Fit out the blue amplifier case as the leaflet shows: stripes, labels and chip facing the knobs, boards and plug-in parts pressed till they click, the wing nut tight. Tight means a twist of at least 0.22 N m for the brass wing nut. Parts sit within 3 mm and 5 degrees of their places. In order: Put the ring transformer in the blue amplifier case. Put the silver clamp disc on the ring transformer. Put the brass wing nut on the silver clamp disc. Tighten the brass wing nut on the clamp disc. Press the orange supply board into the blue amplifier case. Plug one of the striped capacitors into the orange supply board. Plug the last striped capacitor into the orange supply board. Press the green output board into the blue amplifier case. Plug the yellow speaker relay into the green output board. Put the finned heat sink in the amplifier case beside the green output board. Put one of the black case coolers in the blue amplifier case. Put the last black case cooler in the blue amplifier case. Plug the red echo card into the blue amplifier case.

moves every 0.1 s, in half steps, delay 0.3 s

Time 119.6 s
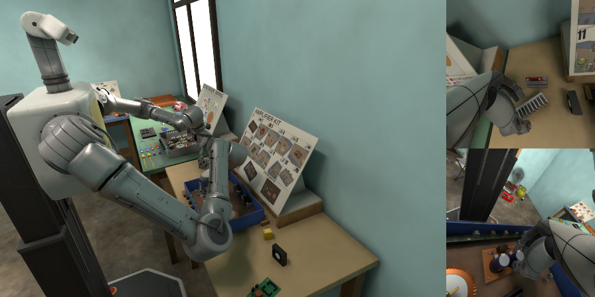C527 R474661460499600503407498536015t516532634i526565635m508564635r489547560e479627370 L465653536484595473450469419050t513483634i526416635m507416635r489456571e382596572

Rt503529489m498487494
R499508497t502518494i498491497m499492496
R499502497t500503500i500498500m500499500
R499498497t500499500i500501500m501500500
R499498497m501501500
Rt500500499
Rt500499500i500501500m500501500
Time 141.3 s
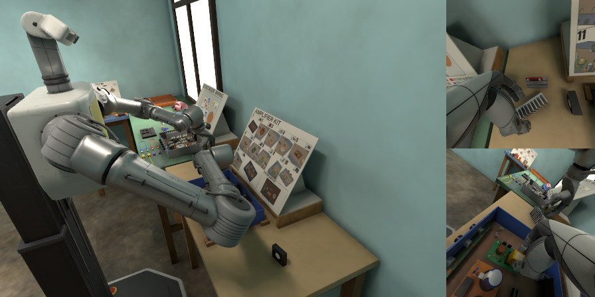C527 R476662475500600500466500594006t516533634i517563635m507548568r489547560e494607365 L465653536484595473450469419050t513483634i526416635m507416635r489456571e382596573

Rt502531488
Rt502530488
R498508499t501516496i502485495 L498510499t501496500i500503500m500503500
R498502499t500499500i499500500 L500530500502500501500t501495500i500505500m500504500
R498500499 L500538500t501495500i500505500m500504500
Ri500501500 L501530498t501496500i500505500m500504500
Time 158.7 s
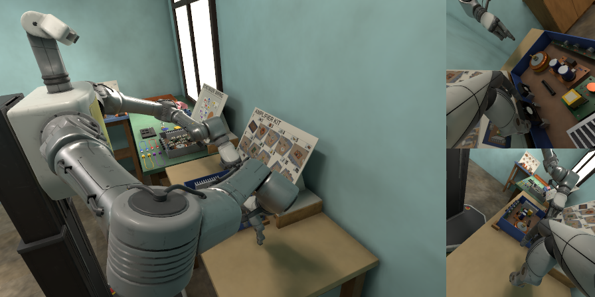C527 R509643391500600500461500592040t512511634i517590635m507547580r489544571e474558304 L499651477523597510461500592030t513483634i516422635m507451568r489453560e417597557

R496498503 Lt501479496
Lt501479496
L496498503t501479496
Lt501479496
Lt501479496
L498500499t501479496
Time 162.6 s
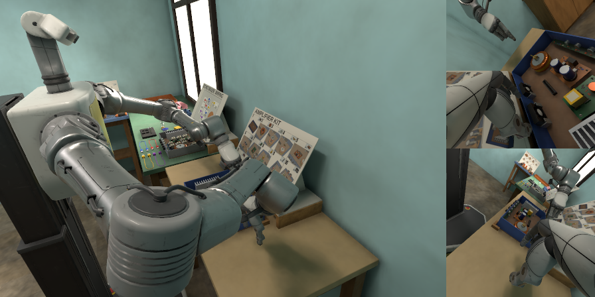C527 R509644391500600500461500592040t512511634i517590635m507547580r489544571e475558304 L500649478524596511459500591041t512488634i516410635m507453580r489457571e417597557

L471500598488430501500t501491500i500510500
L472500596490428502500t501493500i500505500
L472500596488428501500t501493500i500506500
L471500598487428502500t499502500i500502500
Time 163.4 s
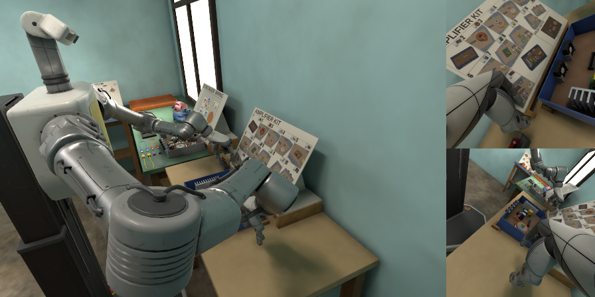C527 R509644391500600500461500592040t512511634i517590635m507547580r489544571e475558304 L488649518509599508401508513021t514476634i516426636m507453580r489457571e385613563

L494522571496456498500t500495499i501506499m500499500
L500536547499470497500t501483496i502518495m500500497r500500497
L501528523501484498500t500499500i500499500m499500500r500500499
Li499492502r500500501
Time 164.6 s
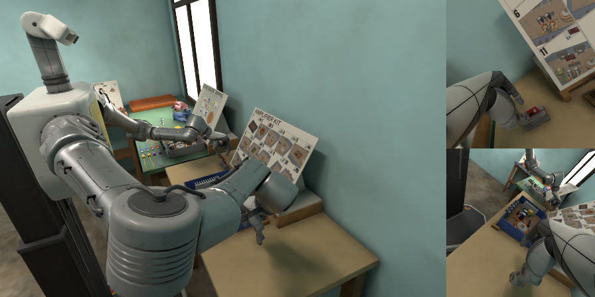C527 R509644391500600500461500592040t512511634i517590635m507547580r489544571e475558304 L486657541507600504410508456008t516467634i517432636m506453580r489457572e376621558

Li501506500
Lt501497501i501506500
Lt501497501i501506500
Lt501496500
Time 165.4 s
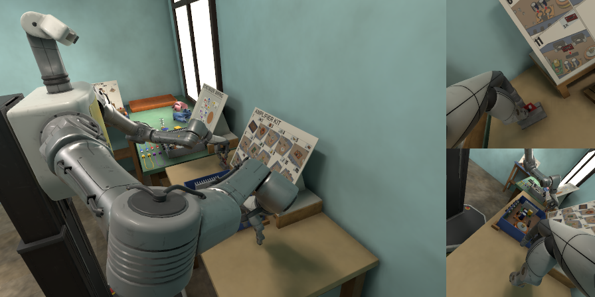C527 R509644391500600500461500592040t512511634i517590635m507547580r489544571e475558304 L486662541507600504410508456000t517460635i518444636m506453580r489457572e375623556

Lt504469485m500500497r500500497
L498490499t504468484i507533481m500500497r500500497
L498476499t504468484m500500497r500500497
L497448501t503468484m500500497r500500497
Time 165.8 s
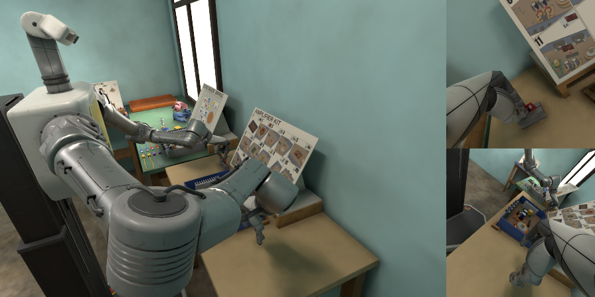C527 R509644391500600500461500592040t512511634i517590635m507547580r489544571e475558304 L486662541507600504410508456000t517457634i518446635m507453577r489457569e375623556

L499424497t503468484m500500497r500499497e520470522
L500418478t503468484m500500497r500499497e532472517
L502428454t503468484m500500497r500499497e541486503
L503456425t503468484m500500497r500499498e550508483
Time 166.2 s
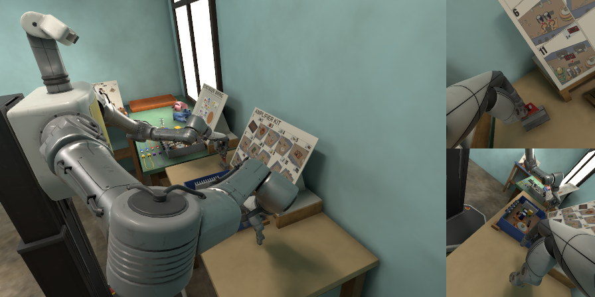C527 R509644391500600500461500592040t512511634i517590635m507547580r489544571e475558304 L486655541507600504410509456000t517457634i518446635m507453573r489456565e376622557

L504482403499498502500t503468484m500499498r500499498e557524464
L505496392t503468484m500499498r500498499e559532452
L506498390500500500500t503468484m500499499e560530446
L505498392t503468484m500499499e561530444
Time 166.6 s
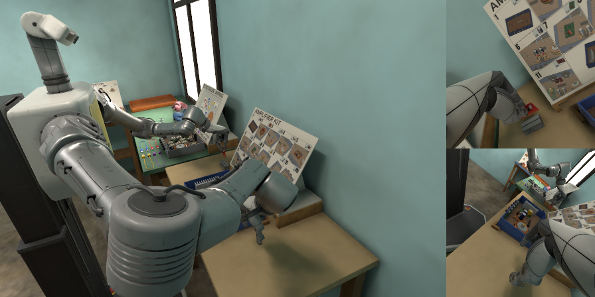C527 R509644391500600500461500592040t512511634i517590635m507547580r489544571e475559304 L487643530508600504411509456000t517457634i518446635m507453569r489455561e383619558

L505498392t503468484e561526439
L505498392t503468484e561524435
L505498392t503468484e561520430
L505500392t503468484e559518427
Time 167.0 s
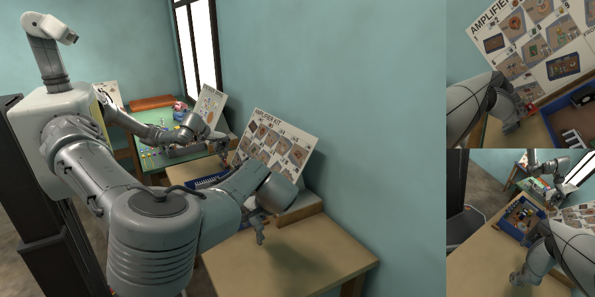C527 R509644391500600500461500592040t512511634i517590635m507547580r489544571e475558304 L488642506508600504411509456000t517457634i518446635m507451568r489453560e395626547

L505498392t503468484e556514423
L504500394t503468484e552512421
L502504397t503468484e547510423
L502522413t503468484e529512436
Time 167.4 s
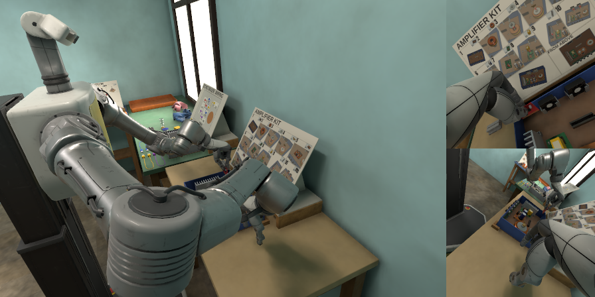C527 R509644391500600500461500592040t512511634i517590635m507547580r489544571e475558304 L489642483508600504411509456000t517457634i518446635m507451567r489453560e408630532

L502542436t503468484e509514453
L500560466t503468484e489516478
L497564489t503468484e479514498
L496544503t503468484
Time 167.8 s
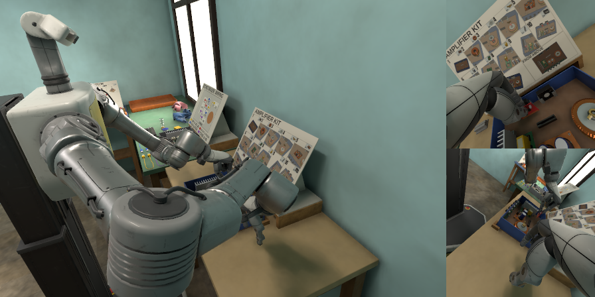C527 R509644391500600500461500592040t512511634i517590635m507547580r489544571e475559304 L490646463507600504411508455000t517457634i518446635m507451567r489453560e417633517

Lt503468484
Lt503468484
Lt503468484
Lt503468484
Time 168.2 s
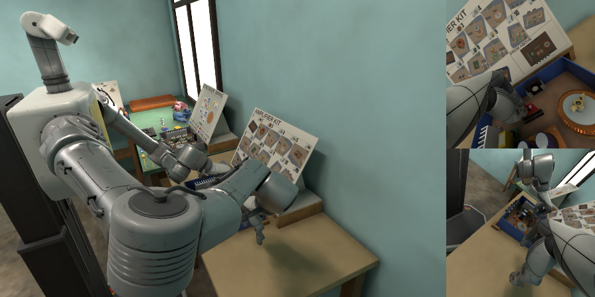C527 R509643391500600500461500592040t512511634i517590635m507547580r489544571e475558304 L490657460507600504411508456000t517457634i518446635m507451567r489453560e414636514

L499502502499500502500t503468484i507534480
L499508502498500504500t503468484
L499514502t503468484
L498518504t503468484
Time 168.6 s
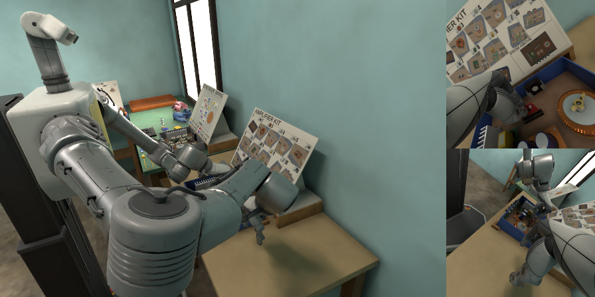C527 R509644391500600500461500592040t512511634i517590635m507547580r489544571e475558304 L490656460507600504411508456000t517457634i518446635m507451567r489453560e413636515

L496516503t503468484
L497516501t503468484
L497516501t503468484
L497516501t503468484
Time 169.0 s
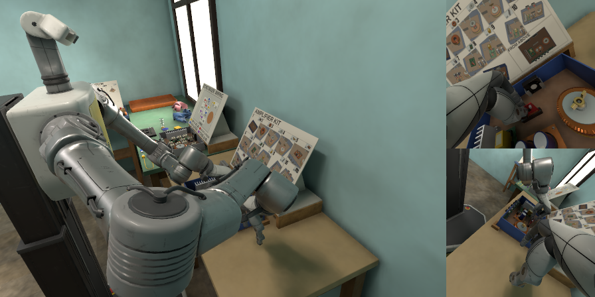C527 R509643391500600500461500592040t512511634i517590635m507547580r489544571e475558304 L491659461506600503411507456000t517457634i518446635m507451567r489453560e413636515

L497512501t503469484
Lt502469485
Lt502469485
Lt502469485
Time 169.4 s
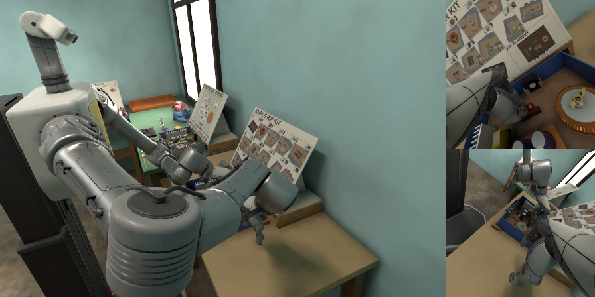C527 R509643391500600500461500592040t512511634i517590635m507547580r489544571e475559305 L490661461506600503411507456000t517457634i518446635m507451567r489453560e412637515

Lt501476490i505526487
L497506501t500492497i501509496
L497500501t500501500i500499500
L499498502
hold
Lt500500499i500499500
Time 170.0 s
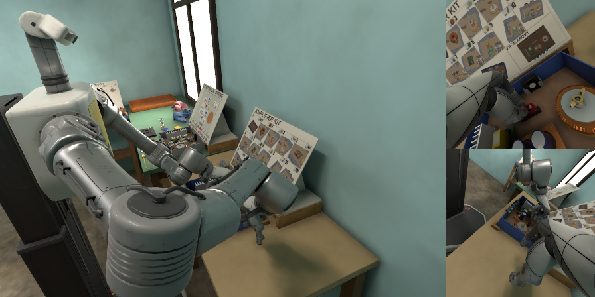C527 R509644391500600500461500592040t512511634i517590635m507547580r489544571e475559305 L490661461506600503411507456000t517458634i518445635m507451567r489453560e412637514

Lt500502500i500497500
L497492501t499507500i499491499m500501503r500501503
L497480501t498511500i498488499m500501505r500501506
L495454504t498513500i498487500m500501508r500501506e519486503
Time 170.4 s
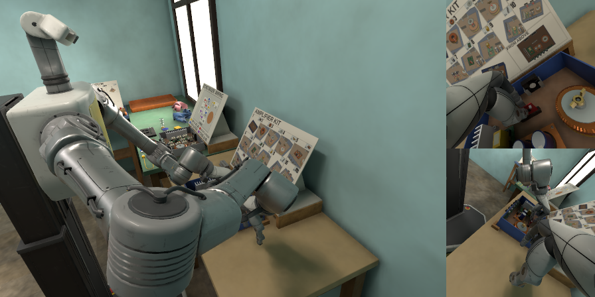C527 R509643391500600500461500592040t512511634i517590635m507547580r489544571e475558304 L491661461506600503411506456000t517460634i518443636m507451567r489453560e412637514

L489434512500504500500t498511500i499488501m500500505r500501506e520482513
L473436538499518502500t498510501i499489501m500499504r500502504e499480549
L459450565498534504500t499510500i500489500m500500502r500502504e470478588
L448464581500540504500t499507500i500491500m500500502e447472610
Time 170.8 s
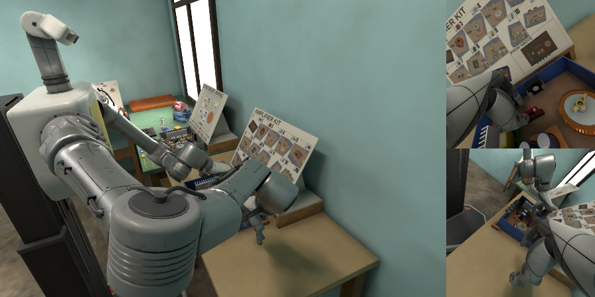C527 R509643391500600500461500592040t512511634i517590635m507547580r489544571e475558304 L490654461506600503410507456014t515472634i516430635m507453574r489454566e413636515

L446470587500542504500t499503500i500495500m499500502
L446472587498542504500m499501503
L445472584498542504500m500501503
L445472584498542504500
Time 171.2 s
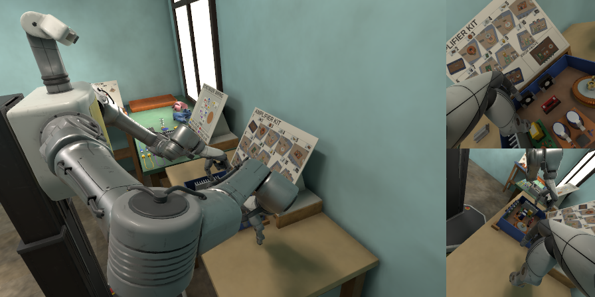C527 R509643391500600500461500592040t512511634i517590635m507547580r489544571e475558304 L482645475504600502403505478031t513482634i516417635m507452577r489457571e408631531

L447474585500542504500e410420604
L448476583500540504500e410410595
L452480574498536504500
L470488545498522504500
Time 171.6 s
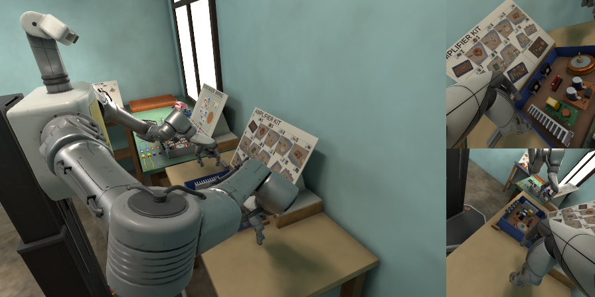C527 R509644391500600500461500592040t512511634i517590635m507547580r489544571e475558304 L471639492502600500400502509031t513482634i516416635m507453580r489457571e391621553

L489494517
hold
hold
hold
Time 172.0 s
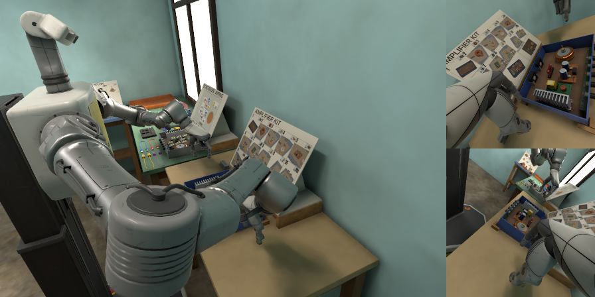C527 R509643391500600500462500592040t512511634i517590635m507547580r489544571e475558304 L463636504500600500404500529031t513482634i516416635m507453580r489457571e375605569

hold
hold
hold
hold
hold
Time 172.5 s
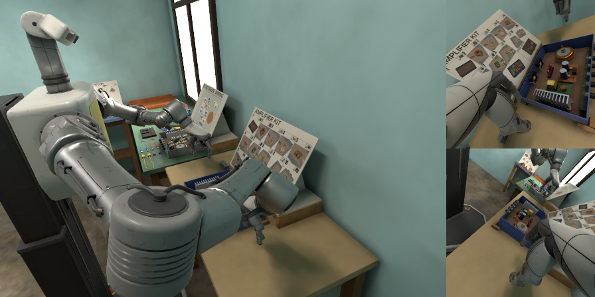C527 R509643391500600500461500592040t512511634i517590635m507547580r489544571e475558304 L463636504500600500404500529031t513482634i516416635m507453580r489457571e375605569

hold
hold
hold
hold
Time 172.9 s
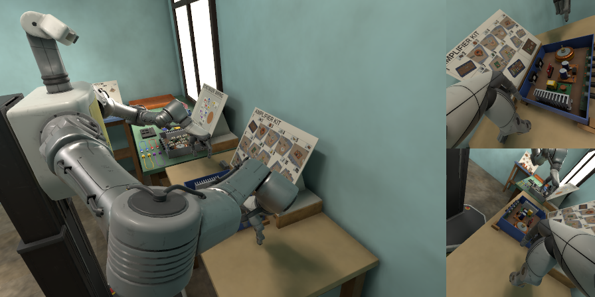C527 R509644391500600500461500592040t512511634i517590635m507547580r489544571e475558304 L463636504500600500404499529031t513482634i516416635m507453580r489457571e375605569

hold
hold
hold
hold
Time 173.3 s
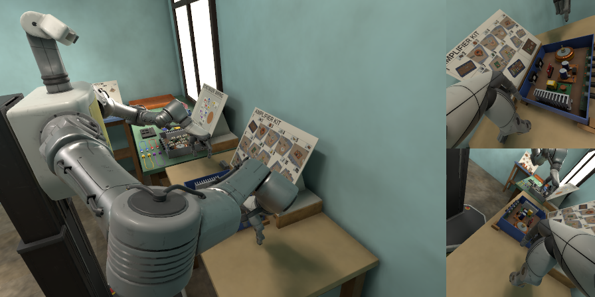C527 R509643391500600500461500592040t512511634i517590635m507547580r489544571e475558304 L463636504500600500404500529031t513482634i516416635m507453580r489457571e375605569

done
